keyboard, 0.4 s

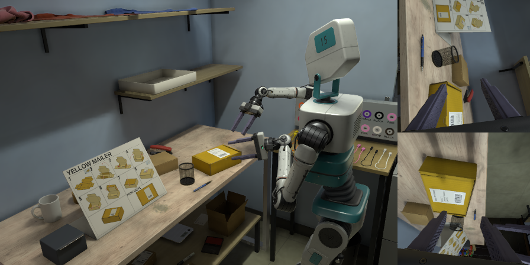R 183 663 1782, -56 70 -44, 63 1 -78, 70. L 131 689 1579, -95 21 23, -18 -97 15, 70. Base. Camera 850, -2 35 94, 100 5 0

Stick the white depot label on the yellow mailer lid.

R> d1 r1 w1 L> r1 s1
